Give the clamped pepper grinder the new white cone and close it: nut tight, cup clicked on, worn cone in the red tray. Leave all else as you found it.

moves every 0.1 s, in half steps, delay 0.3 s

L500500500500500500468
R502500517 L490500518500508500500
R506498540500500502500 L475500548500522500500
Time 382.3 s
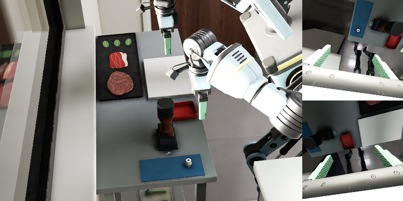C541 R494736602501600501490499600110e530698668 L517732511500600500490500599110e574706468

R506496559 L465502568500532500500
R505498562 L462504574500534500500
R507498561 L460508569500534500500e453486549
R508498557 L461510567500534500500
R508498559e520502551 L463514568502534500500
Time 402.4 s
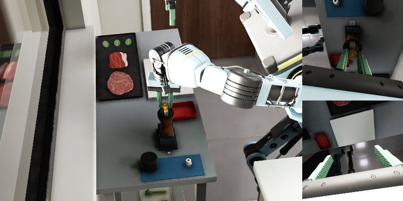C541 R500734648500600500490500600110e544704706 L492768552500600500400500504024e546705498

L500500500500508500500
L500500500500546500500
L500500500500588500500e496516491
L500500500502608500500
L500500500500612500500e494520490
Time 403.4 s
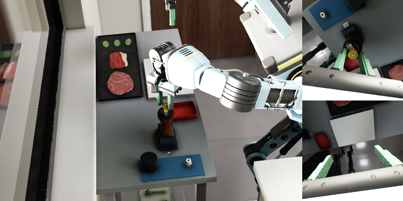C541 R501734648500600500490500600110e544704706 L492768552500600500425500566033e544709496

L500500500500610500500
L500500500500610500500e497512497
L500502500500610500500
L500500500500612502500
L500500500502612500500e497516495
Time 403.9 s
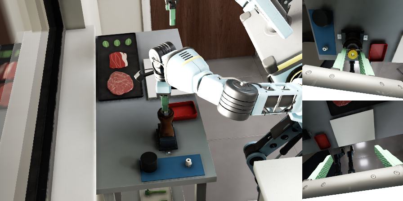C541 R501734648500600500490500600110e544704706 L492768552500600500519500598033e543714495

L500500500500610500500
L500500500500610502500e497514497
L500500500500612500500
L500500500500612500500e496512499
L500500502500612500500
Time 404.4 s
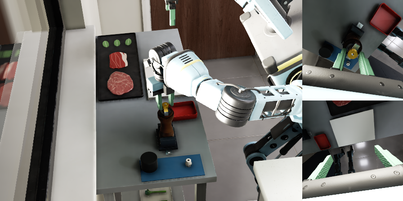C541 R500734648500600500490500600110e544704706 L492768552500600500597500523033e541720494

L500500500500610502500e498510498
L500502500500610502500
L500500500500612500500e498512498
L500500500500612500500
L500500500500610500500e498508500
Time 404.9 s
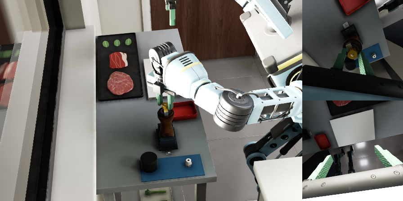C541 R500734648500600500490500600110e544704706 L492768552500600500568500427033e540723494

L500502500500610500500
L500500500502604500500
L500500500502566500500
hold
hold
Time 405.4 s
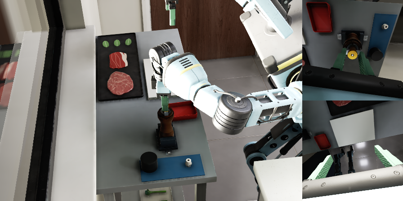C541 R501734648500600500490500600110e544704706 L492768552500600500472500404033e539727494

L500500500500500500467
hold
hold
hold
hold
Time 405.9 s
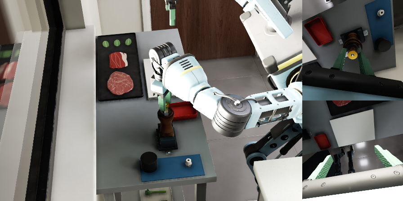C541 R500734648500600500490500600110e544704706 L492768552500600500454500411025e539727493

hold
L500500500500454500500e502486502
L500500500500406500500
L500500500498390500500
L500500500498390498500e502490502
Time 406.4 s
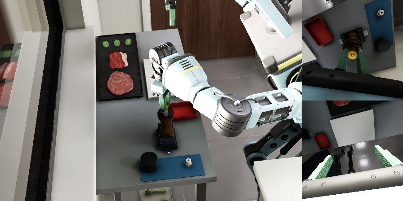C541 R500734648500600500490500600110e544704706 L492768552500600500457500410022e539726493

L500500500500388498500
L500500500500388500500e504484501
L500500500500390500500
L500500500500390500500e504486501
L500500498500388498500
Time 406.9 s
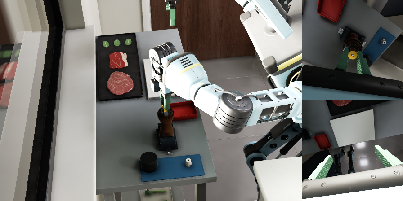C541 R501734648500600500490500600110e544704706 L492768552500600500547500412022e540724494

L500500498500388498500e503484503
L500500498498388498500
L500500498498388498500
L500500498498390498500e503484505
L500500498500390498500
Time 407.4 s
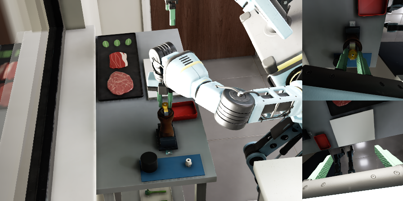C541 R500734648500600500490500600110e544704706 L492768552500600500600500507022e541719494

L502500498500388498500e505482503
L502500498500388498500
L502500500500388498500
L502500500500388498500e505480507
L502500500500390498500
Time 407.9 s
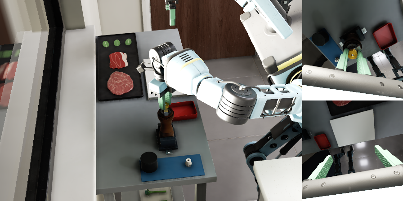C541 R500734648500600500490500600110e544704706 L492768552499600500554500584022e542716494

L502500500500390498500e505480507
L502500500500388498500
L502500500500388498500e507478508
L502500500500390498500
L502500500500390498500e508478508
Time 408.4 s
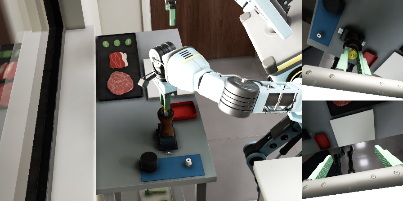C541 R500734648500600500490500600110e544704706 L492768552499600500445500583022e544710496

L502500500500388498500
L502500500500396498511
L500500500500436500500e505486507
L498500500500476500500
hold
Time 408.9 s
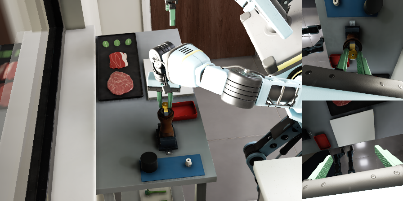C541 R500734648500600500490500600110e544704706 L492768552500600500400500504022e546705498

L500500500500508500500
L500500500500548500500
L502500500500590500500e493516494
L500500500500608500500
L500498500500610500500
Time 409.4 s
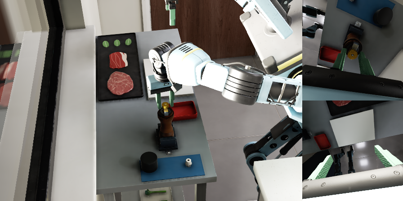C541 R500734648500600500490500600110e544704706 L492768552500600500402500482033e546705498

L498500500500610500500e494522490
L500500500500612500500
L500500500502612500500e495516493
L500502500502610500500
L500500500500610502500
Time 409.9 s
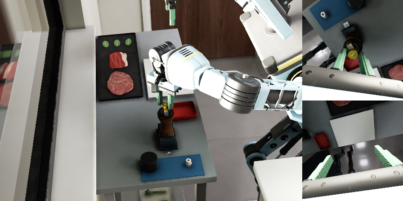C541 R500734648500600500490500600110e544704706 L492768552500600500425500566033e544710496

L500500500500612502500e495516497
L500500500500612500500
L500500500500610500500e494516499
L500500500500610500500
L500500500500612502500e497514497
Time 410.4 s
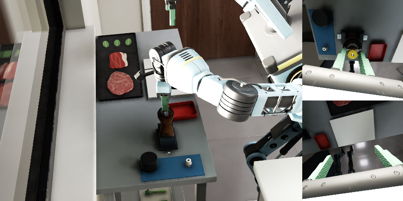C541 R500734648500600500490500600110e544704706 L492768552500600500519500598033e543715495

L500502500500612502500
L500500500500612500500e496512499
L500500500500610500500
L500500500500610500500e496510501
L500500500500612500500
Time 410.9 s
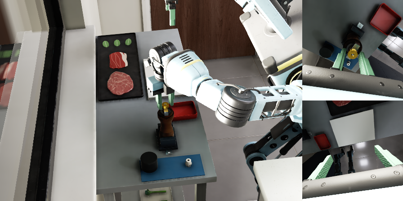C541 R500734648500600500490500600110e544704706 L492768552499600500595501532033e541719494

L500500500500612502500
L500500500500610502500e498510498
L500500500500610500500
L500500500500612500500e498508500
L500502500500612500500
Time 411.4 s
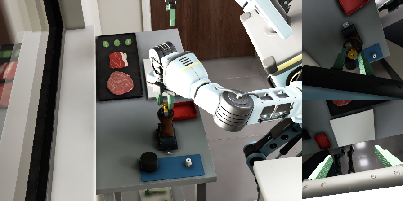C541 R500734648500600500490500600110e544704706 L492768552500600500575500434033e540723494

L500500500502610500500
L500500500502602500500e498508500
L500500500500564502500
L500500500500524502500
L500498500500504500500
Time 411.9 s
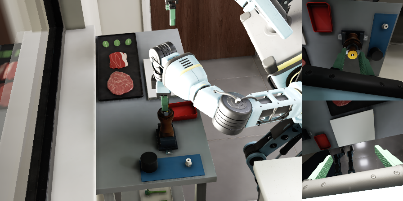C541 R500734648500600500490500600110e544704706 L492768552500600500481500402033e539726494

L500500500500500500467
hold
hold
hold
hold
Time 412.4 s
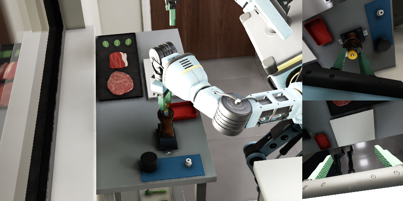C541 R500734648500600500490500600110e544704706 L492768552500600500453500412026e539726493

hold
L500500500500454498500
L500500500500406498500
L500500500500390500500e504486499
L500500500500390500500
L500500500500388498500
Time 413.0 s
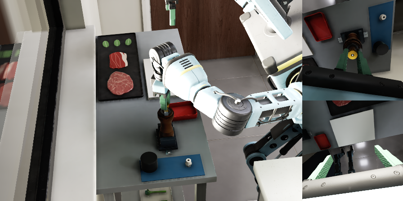C541 R501734648500600500490500600110e544704706 L492768552500600500486500401023e539726494

L500500500500388498500e504488499
L500500500500388500500
L500500500498388500500e503484503
L500500498498390498500
L500500498500390498500e503484503
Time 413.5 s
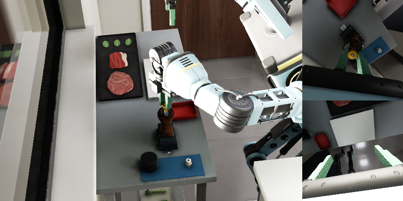C541 R500734648500600500490500600110e544704706 L492768552499600500579501438023e540723493

L500500498500388498500
L500500498500388498500
L500500498498388498500e503484505
L500500498498388498500
L500500498500390498500e505482503
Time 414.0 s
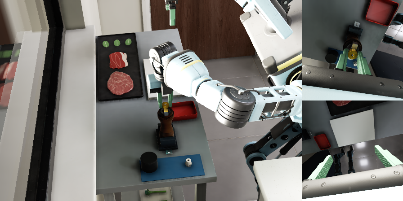C541 R500734648500600500490500600110e544704706 L492768552499600500593501537023e541719494

L502500498500390498500
L502500498500388498500
L502500500500388498500e505482505
L502500500500390498500
L502500500500390500500e507478506
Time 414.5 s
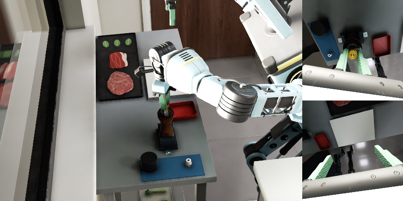C541 R500734648500600500490500600110e544704706 L491768552500600500514500599023e543715495

L502500500500388500500
L502500500500388498500e507480508
L502500500500390498500
L502500500500390500500e506478510
L502500500500388500500
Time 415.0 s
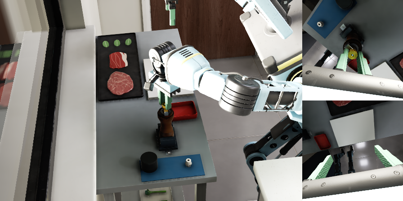C541 R500734648500600500490500600110e544704706 L492768552500600500428500570023e544710496

L500500500500396498510e506478511
L500500500500436498500
L500500500500476500500
hold
L500500500500508500500
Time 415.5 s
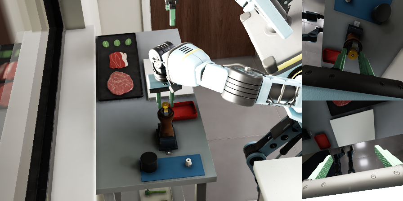C541 R501734648500600500490500600110e544704706 L492768552500600500402500480033e546705498

L500498502500548500500
L500500500500590500500e493518492
L498502500500608502500
L500500500500610502500
L500500500500610500500e493520492
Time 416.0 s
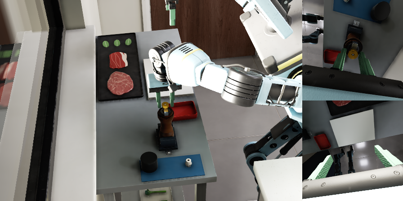C541 R501734648500600500490500600110e544704706 L492768552500600500400500499033e546705498

L500500500500612500500
L500500500500612500500e495518495
L500500500500610500500
L500500500500610500500e495518495
L500500500500612500500
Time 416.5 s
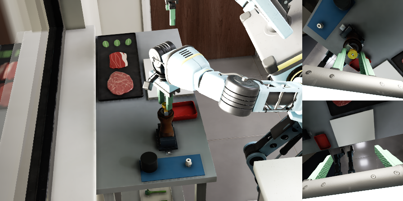C541 R500734648500600500490500600110e544704706 L492768552500600500449500586033e544711496

L500500500500612500500e494514499
L498500500500610500500
L500500500500610500500e497514497
L500500500500612500500
L500500500502612502500e497514495
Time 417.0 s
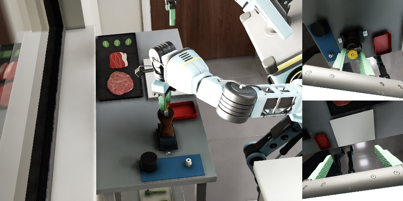C541 R500734648500600500490500600110e544704706 L492768552500600500557500582033e542717495

L500500500502610500500
L500500500500610500500e496510501
L500502500500612502500
L500500500500612502500
L500500500500610500500e498512498
